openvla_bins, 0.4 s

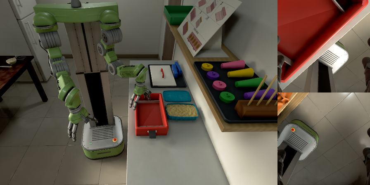R -303 199 910, 4 76 65, -62 53 -58, 126, tips 18 -74 147, 18 74 147, -18 74 147, -18 -74 147. L 10 70 1175, -1 80 59, -70 42 -58, 126, tips 18 74 147, 18 -74 147, -18 -74 147, -18 74 147. Base. Camera 1796, 1 -77 -64

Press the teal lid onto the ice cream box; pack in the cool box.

130 128 128 128 128 128 255 128 128 128 128 128 128 128 128 128 128 128 128 130 129 129 128 128 128 255 128 128 128 128 128 128 128 128 128 128 128 128 128 127 128
